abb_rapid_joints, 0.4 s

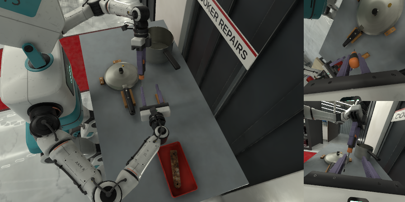R joints 77 64 -92 102 -8 43 -102, 473 -87 169, 13 98 -15, 99 -12 6, 62. L joints 95 27 -76 85 -67 87 -153, 463 10 198, -13 -45 -89, 54 72 -44, 29. Torso joints 267. Base. Camera 301 -604 971, 17 48 -86, 95 -30 2
T_ROB_R: MoveAbsJ [76.7,63.5,-92.1,101.7,-7.9,42.7,-102.5], vmax, fine, tool0;
T_ROB_R: g_MoveTo 61.8;
T_ROB_L: MoveAbsJ [94.6,26.6,-75.6,85.4,-67.3,87.1,-152.8], vmax, fine, tool0;
T_ROB_L: g_MoveTo 28.9;
Set_torso [267.4];
Set_base [0.0,0.0,0.0];

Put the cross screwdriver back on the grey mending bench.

T_ROB_R: MoveAbsJ [70.7,63.8,-88.9,104.0,-0.3,35.1,-109.7], vmax, fine, tool0;
T_ROB_L: MoveAbsJ [81.4,32.5,-70.0,77.1,-57.9,78.0,-156.7], vmax, fine, tool0;
T_ROB_L: g_MoveTo 18.9;
Set_torso [269.6];
